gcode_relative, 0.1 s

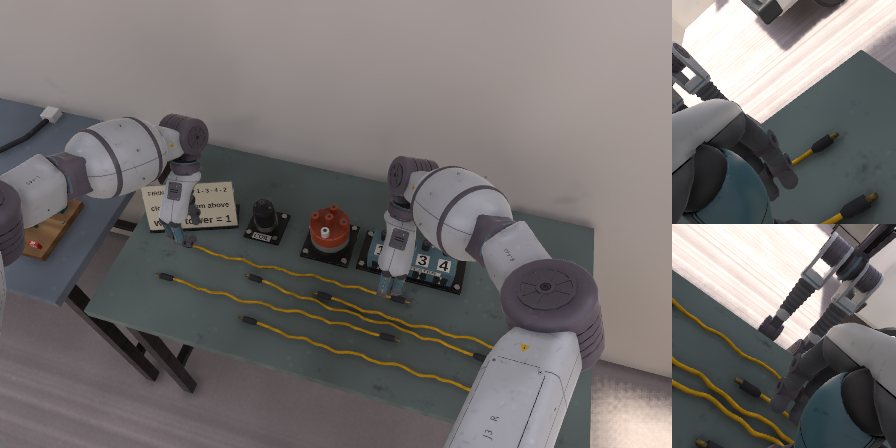R 698 -121 127, 2 8 -100, -100 3 -2, 30, tips 21 32 153, 34 83 155, 9 83 154. L 704 388 109, 8 -9 -99, 100 3 8, 29, tips 22 -33 153, 34 -83 155, 9 -83 154. Camera 143 -172 1149, 53 17 -83, 29 -96 -2

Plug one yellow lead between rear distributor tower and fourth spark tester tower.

T1 G91 G1 X1.1 Y1.2 Z-15.2 A-1.1 B0.5 C0.6 S30.4
T2 G91 G1 X-1.1 Y1.8 Z-10.5 A1.4 B1.4 C-0.4 S29.3
